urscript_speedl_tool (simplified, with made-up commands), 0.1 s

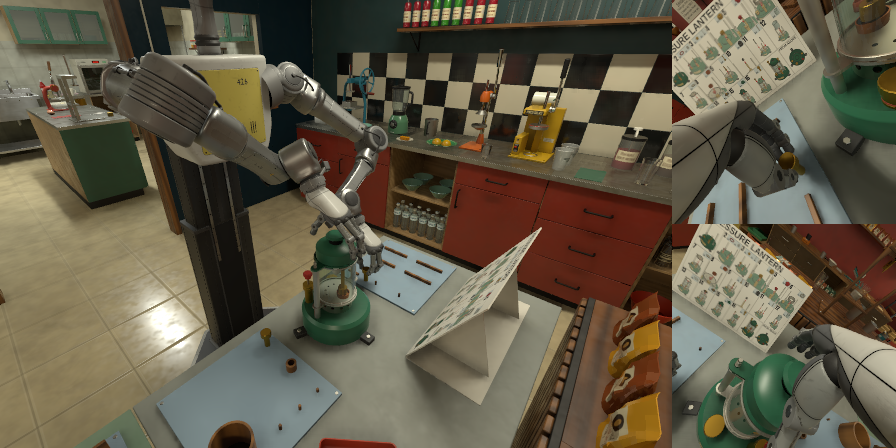R 1 437 694, -1 100 3, 75 3 -66, 104, tips 7 -25 126, 25 127 126, 6 131 123, -12 128 123. L 100 641 855, 0 100 0, -75 0 66, 20, tips 15 -31 134, 25 -67 135, 7 -67 136, -11 -45 62. Base. Camera 700, 0 48 88, 100 0 0

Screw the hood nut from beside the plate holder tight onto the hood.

right: speedl(in_tool([0.004, -0.003, -0.176, 0.00, 0.00, 0.00]), a=5)
right: rq_move(0)
right: set_thumb([0.000, 0.000, 0.000])
right: set_index([0.000, 0.000, 0.000])
right: set_middle([0.000, -0.010, 0.007])
right: set_ring([0.000, 0.000, 0.000])
left: speedl(in_tool([0.000, 0.000, 0.000, 0.00, 0.00, 0.00]), a=5)
left: rq_move(243)
left: set_thumb([0.000, -0.010, -0.003])
left: set_index([0.000, 0.000, 0.000])
left: set_middle([0.000, 0.000, 0.000])
left: set_ring([0.000, 0.000, 0.000])
set_base([0.000, 0.000, 0.00])
